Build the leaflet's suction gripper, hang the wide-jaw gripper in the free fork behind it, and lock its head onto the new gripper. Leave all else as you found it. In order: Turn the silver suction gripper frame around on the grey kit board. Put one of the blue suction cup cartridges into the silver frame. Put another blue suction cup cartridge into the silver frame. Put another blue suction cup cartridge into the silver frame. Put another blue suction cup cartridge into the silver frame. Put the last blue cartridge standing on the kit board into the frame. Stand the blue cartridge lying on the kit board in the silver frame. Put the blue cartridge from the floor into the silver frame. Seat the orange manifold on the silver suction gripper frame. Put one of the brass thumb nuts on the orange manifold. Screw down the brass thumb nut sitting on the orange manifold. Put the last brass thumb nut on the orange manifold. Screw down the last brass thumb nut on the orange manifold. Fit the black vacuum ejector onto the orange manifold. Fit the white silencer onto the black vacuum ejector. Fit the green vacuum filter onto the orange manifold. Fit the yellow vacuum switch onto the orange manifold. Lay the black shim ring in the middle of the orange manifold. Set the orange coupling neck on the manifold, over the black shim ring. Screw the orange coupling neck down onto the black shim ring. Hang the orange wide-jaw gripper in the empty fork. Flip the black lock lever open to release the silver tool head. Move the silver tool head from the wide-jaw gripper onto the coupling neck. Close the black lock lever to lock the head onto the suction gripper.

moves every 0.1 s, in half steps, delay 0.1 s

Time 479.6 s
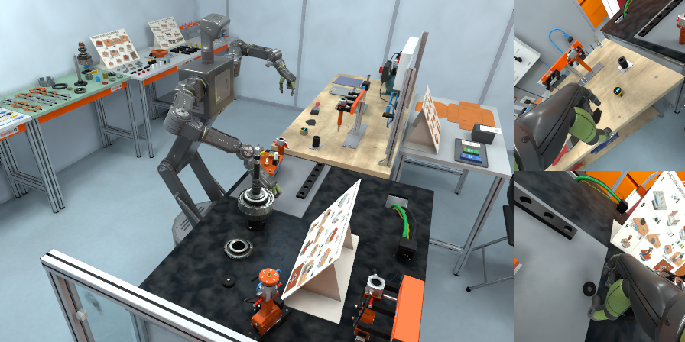C532 R518734565500600500587500450027t517517606i516576608m506543574r490540566l479539559e429653572 L551692767500600500416500554034t515487624i515420625m506457574r490460566l479461560e475648832

R499538501
R499522499
R499508501
hold
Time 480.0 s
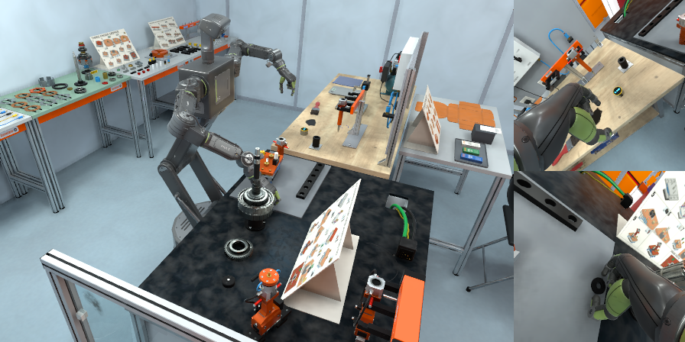C532 R519744565500600500586500449027t517517606i516576608m506543574r490540566l479539559e431656573 L551692766500600500416500554034t515487624i515420625m506457574r490460566l479461560e475648832

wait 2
R497500500
hold
R499500499t500505500i500495500
hold
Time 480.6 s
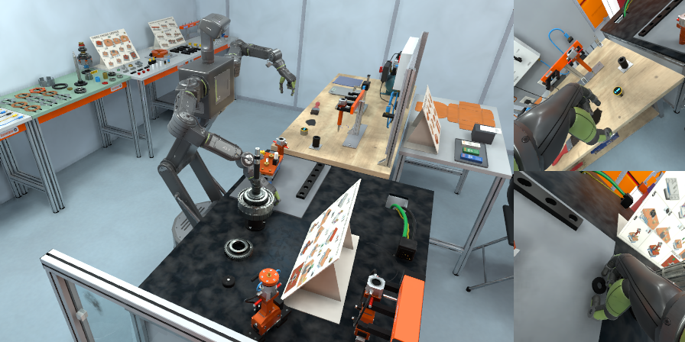C532 R519744566500600500586500449027t517518606i516576607m506543574r490540566l479539559e432656573 L551692766500600500416500554034t515487624i515420625m506457574r490460566l479461560e475648832

Ri500495500
Ri500495500
Rt500501500i500495500
Rt500499500i500495500
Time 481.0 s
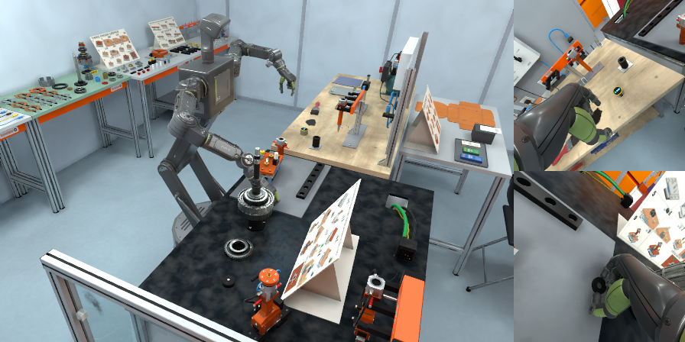C532 R519744565500600500586500449019t517522606i517570607m506543574r490540566l479539559e432656573 L551692766500600500416500554034t515487624i515420625m506457574r490460566l479461560e475648832

Ri500498500r500500499
R499500501t500502499i500497499m500500498r500500497l500500498
Rt500503499m500500497l500500497
Rt501504499i501496499m500500497r500500497
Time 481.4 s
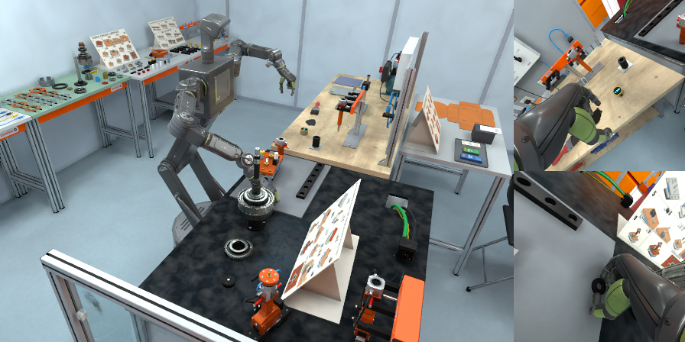C532 R519744565500600500586500449019t516522606i517568608m506543573r490540565l479539559e432656573 L551692766500600500416500554034t515487624i515420625m506457574r490460566l479461560e475648832

Rm500500497r500500497l501500497
Rm501500497r500500497
Rm501500497r500500497l500501498
hold
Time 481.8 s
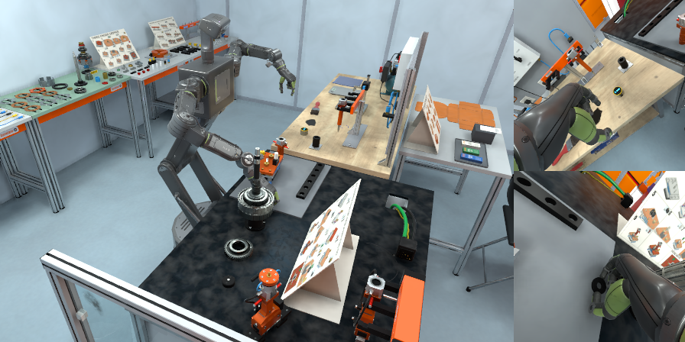C532 R518744565500600500586500449017t517524606i518568608m506543569r490540561l479539555e432656573 L551692767500600500416500554034t515487624i515420625m506457574r490460566l479461560e475648832

Rm500500497r500501498l500501498
R500496500
R500488500
R499480501t499502499i500495498m500501499r500501499l500501499
R499474501500504500500
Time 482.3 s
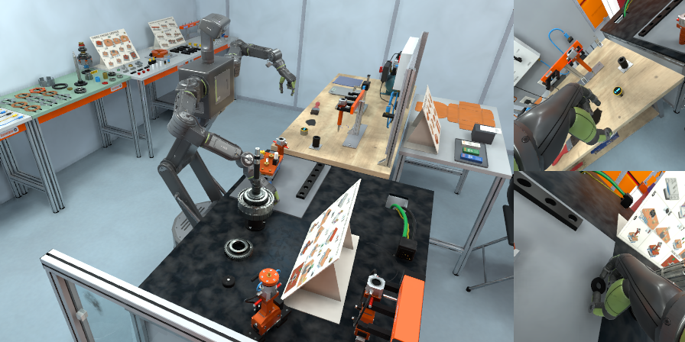C532 R518744565500600500586500449016t518524606i518568608m507543565r490541559l479540553e431656573 L551692766500600500416500554034t515487624i515420625m506457574r490460566l479461560e475648832

R500462508500516500500
R501442518500532500500r499501499
R501428538499544501500
R501424561497554500500
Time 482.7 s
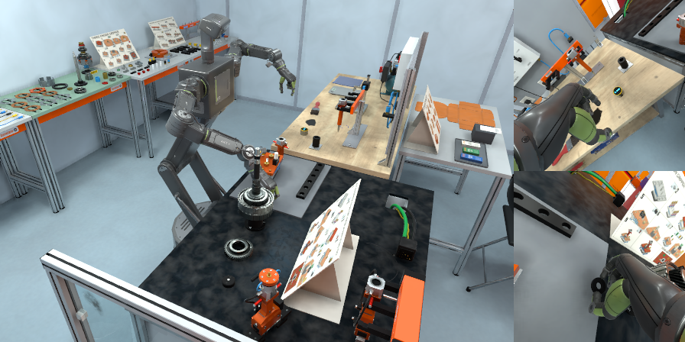C532 R519736567500600501579500439017t517524607i517568608m507544565r490542558l478541552e430654572 L551692766500600500416500554034t515487624i515420625m506457574r490460566l479461560e475648832

R500432581497558500500e554480506
R500442592499560501500e578478511
R500452598499560501500e593482518
R500460600499560501500e606486528
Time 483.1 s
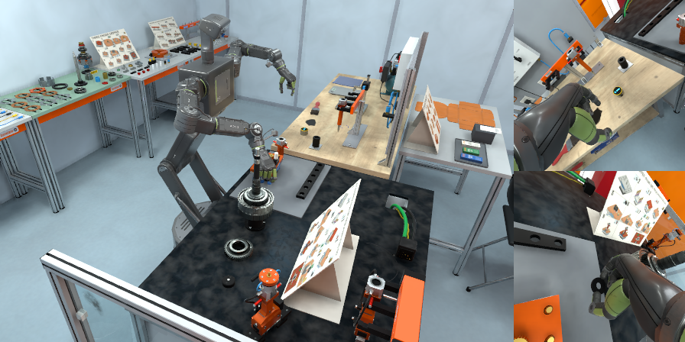C532 R519721583500600500548500412017t517524607i517568608m507544565r490542557l478541552e440650573 L551692767500600500416500554034t515487624i515420625m506457574r490460566l479461560e475648832

R500470603499560501500e614492540
R500474606500560500500e612494550
R499484607501560501500e611484562
R497492606500560503500e608470574 Le499498501
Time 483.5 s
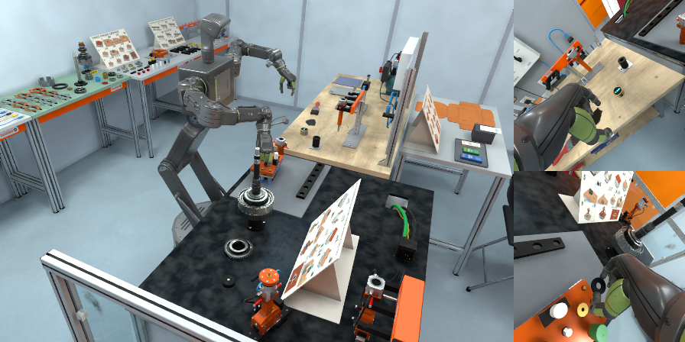C532 R519715605501600499506499400017t517524607i517568608m507544565r490542557l478541552e462648581 L551692767500600500416500554034t515487624i515420625m506457574r490460566l479461560e475648832

R499502585499550501500e588466571
R499520551500532500500e554478550
R497524523501518501500e528496526
R496512507e513498513
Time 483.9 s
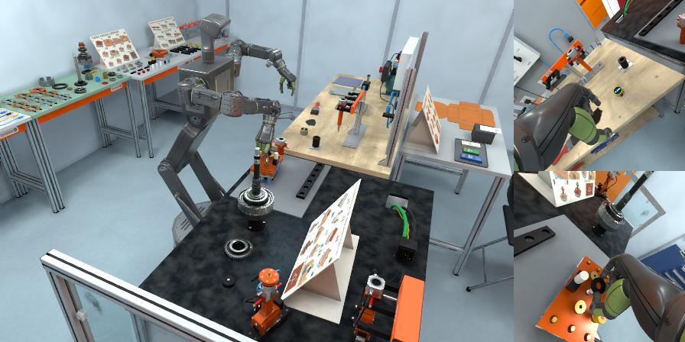C532 R519716623500600499471499404017t517524607i517568608m507544565r490542557l478541552e480643594 L551693767500600500416500554034t515487624i515420625m506457574r490460566l479461560e475648832

Re504498504
hold
hold
hold
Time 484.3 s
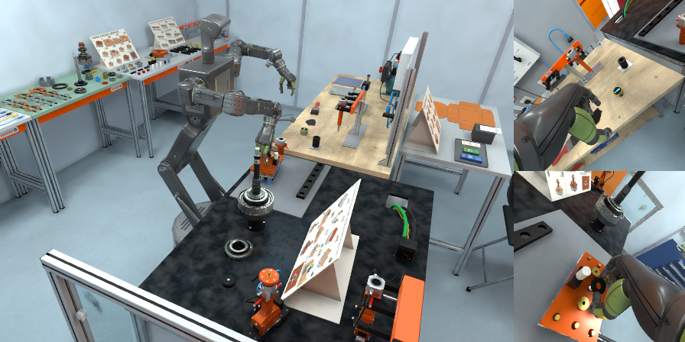C532 R519718624499600500468499405017t517524607i517568608m507544565r490542557l478541552e482643595 L551692766500600500416500554034t515487624i515420625m506457574r490460566l479461560e475648832

hold
hold
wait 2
R497498497
hold
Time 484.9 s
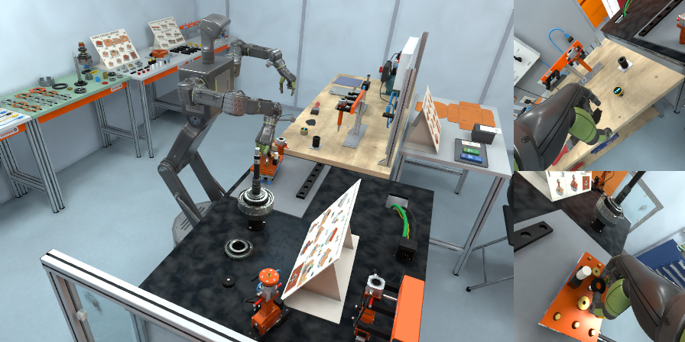C532 R519718624499600500468500405017t517524607i517568608m507544565r490542557l478541552e482643595 L551692767500600500416500554034t515487624i515420625m506457574r490460566l479461560e475648832

R497498497
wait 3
R496504499504500496500
R496510499509500492500
R494512497509500492500
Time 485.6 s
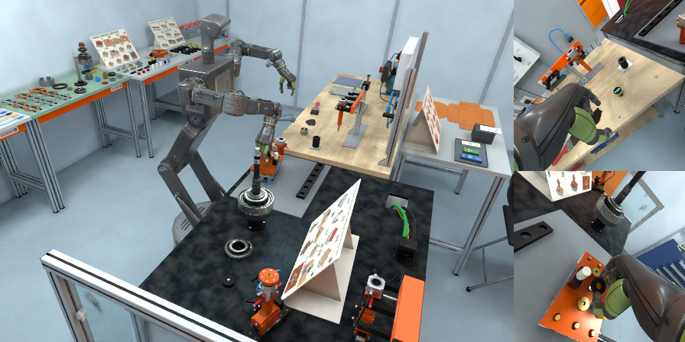C532 R519718624500600501468501405017t517524607i517568608m507544565r490542557l478541552e481643595 L551692767500600500416500554034t515487624i515420625m506457574r490460566l479461560e475648832

R496510499507500493500
R497508497
R499508499
R497510500
